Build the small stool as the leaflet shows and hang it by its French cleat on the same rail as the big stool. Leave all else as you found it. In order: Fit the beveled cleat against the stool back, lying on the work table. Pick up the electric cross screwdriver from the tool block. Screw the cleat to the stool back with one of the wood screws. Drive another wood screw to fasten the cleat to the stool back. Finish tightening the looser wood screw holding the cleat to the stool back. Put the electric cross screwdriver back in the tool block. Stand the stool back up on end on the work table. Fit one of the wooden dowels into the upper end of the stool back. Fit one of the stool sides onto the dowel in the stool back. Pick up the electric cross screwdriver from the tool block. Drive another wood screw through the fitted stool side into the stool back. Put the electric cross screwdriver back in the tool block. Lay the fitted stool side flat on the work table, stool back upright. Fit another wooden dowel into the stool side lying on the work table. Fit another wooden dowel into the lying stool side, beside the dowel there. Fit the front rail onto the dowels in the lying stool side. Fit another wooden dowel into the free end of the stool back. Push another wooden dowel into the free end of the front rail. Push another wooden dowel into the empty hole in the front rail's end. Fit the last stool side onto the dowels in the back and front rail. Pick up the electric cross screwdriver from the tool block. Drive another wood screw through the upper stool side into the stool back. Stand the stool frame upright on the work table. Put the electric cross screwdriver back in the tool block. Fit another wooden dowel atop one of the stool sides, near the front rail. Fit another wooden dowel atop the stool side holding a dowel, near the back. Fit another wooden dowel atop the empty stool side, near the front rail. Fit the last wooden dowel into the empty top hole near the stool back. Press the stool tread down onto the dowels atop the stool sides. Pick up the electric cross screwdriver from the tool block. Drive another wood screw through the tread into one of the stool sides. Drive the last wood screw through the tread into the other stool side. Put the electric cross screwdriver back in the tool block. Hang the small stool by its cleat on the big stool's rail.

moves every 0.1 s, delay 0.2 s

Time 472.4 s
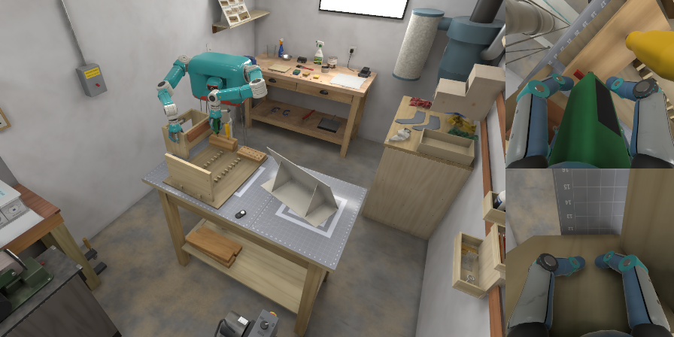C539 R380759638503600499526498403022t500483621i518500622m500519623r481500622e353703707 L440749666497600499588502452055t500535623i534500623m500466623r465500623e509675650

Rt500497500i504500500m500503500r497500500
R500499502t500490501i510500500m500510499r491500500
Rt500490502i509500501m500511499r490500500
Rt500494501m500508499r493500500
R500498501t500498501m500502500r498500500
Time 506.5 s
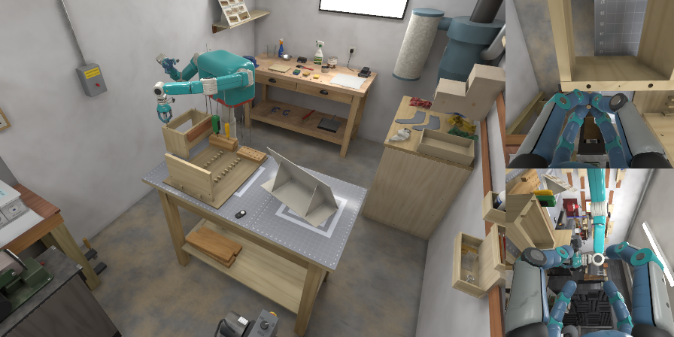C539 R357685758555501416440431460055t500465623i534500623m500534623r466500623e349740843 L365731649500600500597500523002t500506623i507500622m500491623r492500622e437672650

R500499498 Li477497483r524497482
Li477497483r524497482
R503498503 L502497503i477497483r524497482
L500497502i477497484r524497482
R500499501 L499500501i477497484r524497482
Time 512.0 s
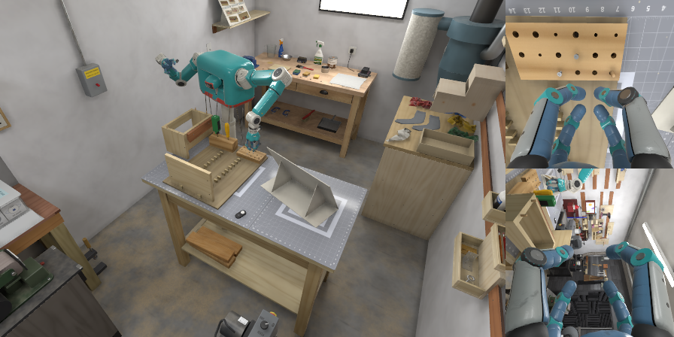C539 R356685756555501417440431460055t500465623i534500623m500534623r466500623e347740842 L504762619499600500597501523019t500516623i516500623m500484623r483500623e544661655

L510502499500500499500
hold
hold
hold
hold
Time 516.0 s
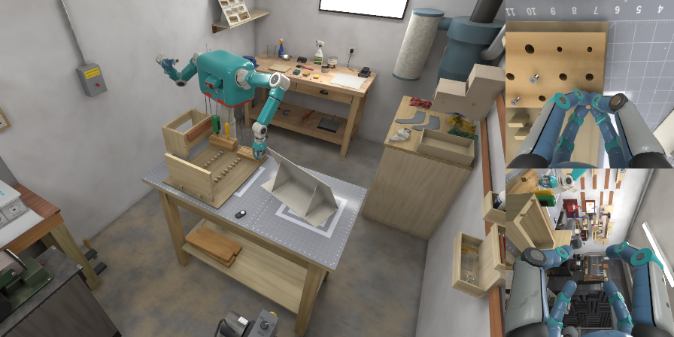C539 R356685756555501417440431460055t500465623i534500623m500534623r466500623e347740842 L511777616500600500597500523002t500506623i508500622m500491623r493500622e540666650

L501491500
L500482500
L495471502
L486464503
L470466505
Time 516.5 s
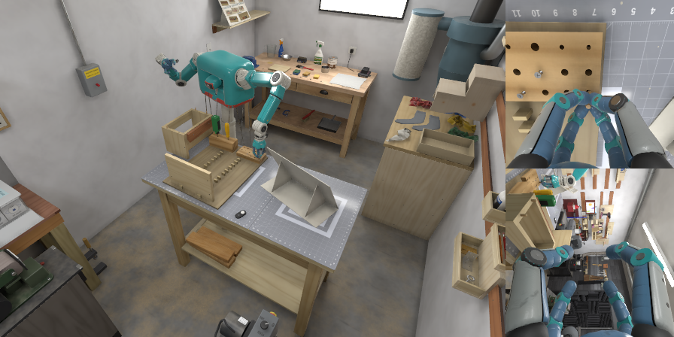C539 R356685756555501417440431460055t500465623i534500623m500534623r466500623e347740842 L511772616500600500597500523002t500506622i508500622m500491623r493500622e542664652

L454472507
L444476509
L442478509
L442478510i477499482r523499483
L442477510i477499482r523499483
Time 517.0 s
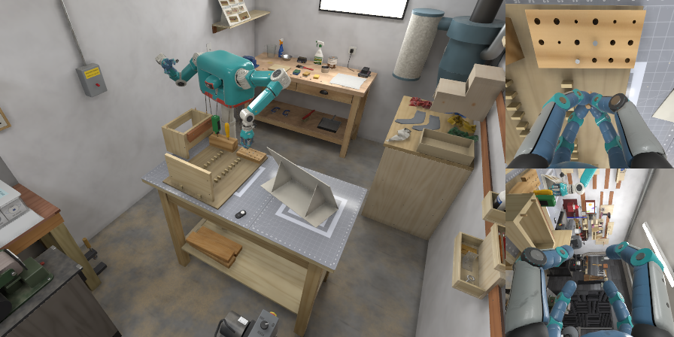C539 R356685756555501417440431460055t500465623i534500623m500534623r466500623e347740842 L490757620500600500597500523002t500506622i508500622m500491623r493500622e542662653

L442477509t500484490i477499483r523499483
L442477509i477499483r523499483e463504476
L442478509i477499483r523499483e458501477
L442477510i477499483r523499483
L442478510i477498483r523498483
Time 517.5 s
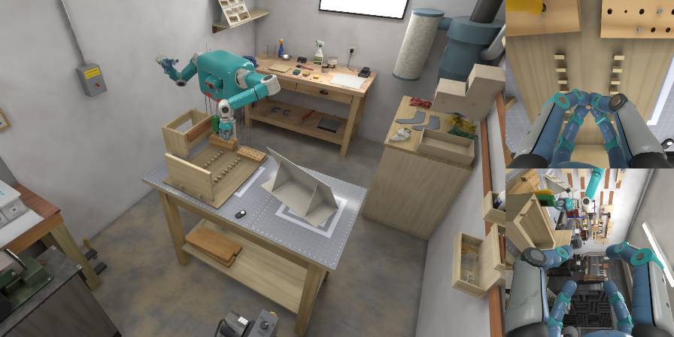C539 R356685756555501417440431460055t500465623i534500623m500534623r466500623e347740842 L458745624500600499597500523002t500506623i507500622m500491623r493500622e527666640

L442478510i477498483r523498483
L442478510i477498483r523498483
L442480509i477498483r523498483
L441485510i477498483r523498483e444498498
L440489510i477498483r523498483e443500502
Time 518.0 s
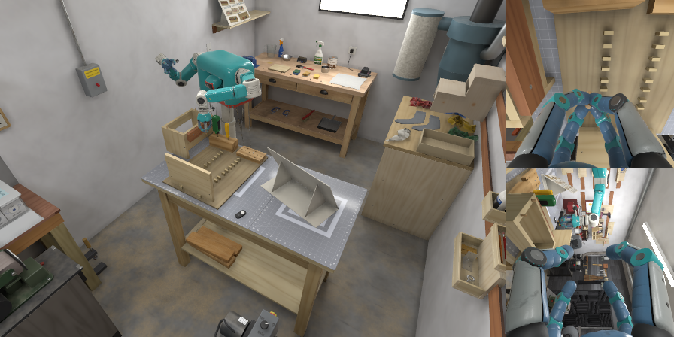C539 R356685756555501417440431460055t500465623i534500623m500534623r466500623e348740842 L426733629500600500597500523002t500506623i507500622m500491623r493500622e500667631

L440492510i477498483r523498483e442504506
L441497510i477498483r523498483e442504511
L449503509500501501500i477498483r523498483
L460507507i477498483r523498483
L479506504i477498483r523498483
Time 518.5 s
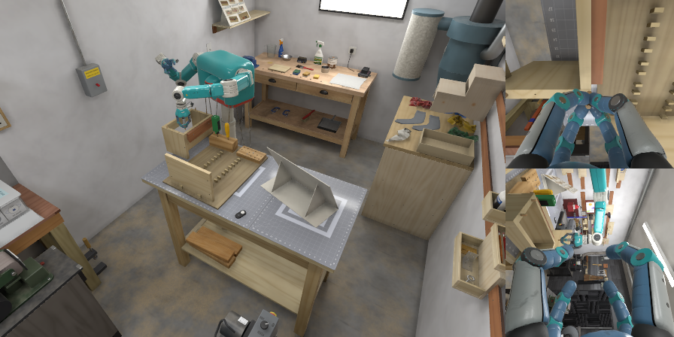C539 R356685756555501417440431460055t500465623i534500623m500534623r466500623e347740842 L394730634500600500597500523002t500506623i507500622m500491623r493500622e468667633

L494501501i477498483m500527481r523498483
Li477498483r523498483
Li477498483r523498483
Li477498483r523498483
Li477498483r523498483
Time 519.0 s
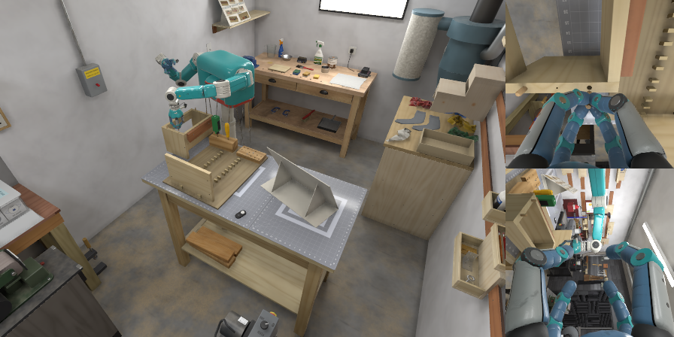C539 R356685756555501417440431460055t500465623i534500623m500534623r466500623e347740842 L385732635500600500597500523002t500506623i507500622m500491623r493500622e457670636

L501500501i477497483r523497483
L501502501i477497483r523497483
L501503501i477497483r523497483
L500504500i477497483r523497483
L500504500i477497483r523497483
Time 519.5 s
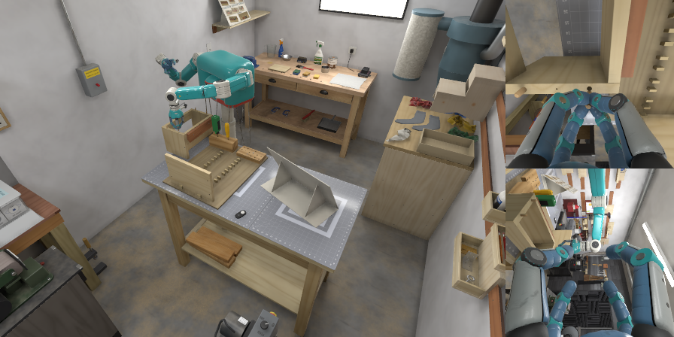C539 R356685756555501417440431460055t500465623i534500623m500534623r466500623e347740842 L385733635500600500597500523002t500506623i507500622m500491623r493500622e458670636

L501504500i477497483r523497483
L501504501i477497483r523497483
L501504501i477497483r523497483
L500504501i477497483r523497483
L500504500i477497483r523497483
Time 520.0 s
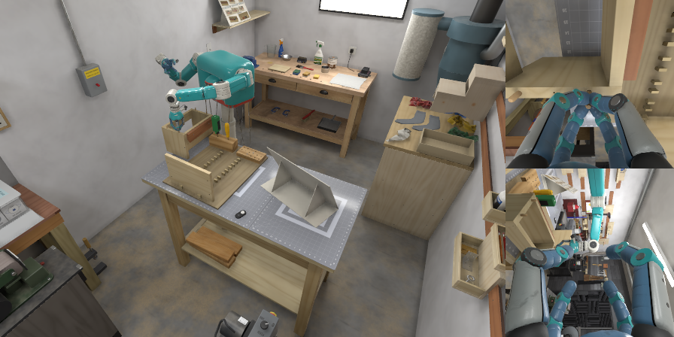C539 R356685756555501417440431460055t500465623i534500623m500534623r466500623e347740842 L385736635500600500597500523002t500506623i507500622m500491623r493500622e457672636

L500504500i477497483r523497483
L500506500i477497483r523497483
L500508500i477497483r523497483
L500509500i477497483r523497483
L500509500i477497484r523497484
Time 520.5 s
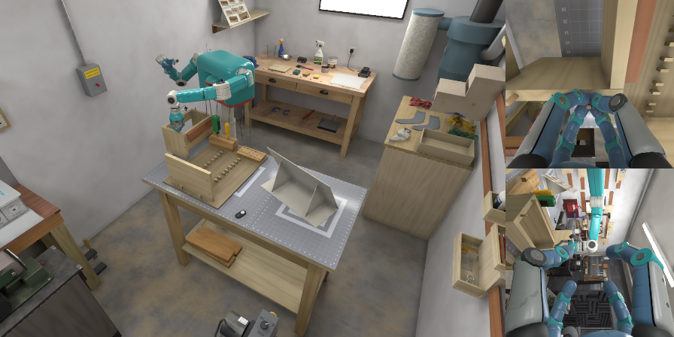C539 R356685757555501417440431460055t500465623i534500623m500534623r466500623e347740842 L385738635499600499597501523002t500506623i508500622m500491623r493500622e457673636

L500511500i477497484r523497484
L500511500i477497484r523497484
Lt500483489m500526482r524500483
hold
hold
L500507500t500491495i488500493m500514492r513500493
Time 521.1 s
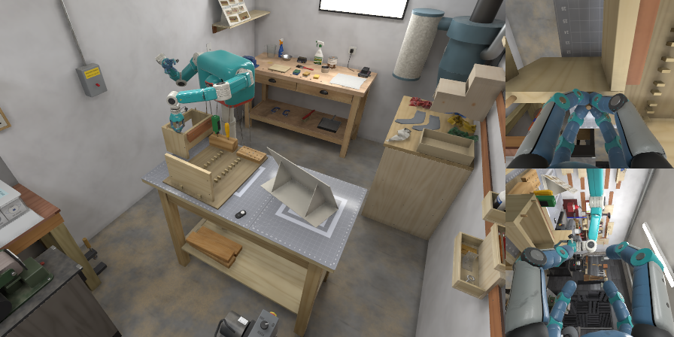C539 R356685757555501417440431460055t500465623i534500623m500534623r466500623e347740842 L385739635499600499597501523001t500506623i507500622m500491623r493500622e457674636

L500505500t500501500i499500500m500501500r501500500
L500502500501500499500t500502500i501500500m500499500r499500500
L500498500t500500499
L501485499t500500499i501500499m500499499r499500499
L504473496499499500500i499500499m500500499r500500499
L515473482496498502500t500510500i508500500m500492500r491500500e518484495
L528480467494498503500t500506500i505500500m500496500r495500500e531484491
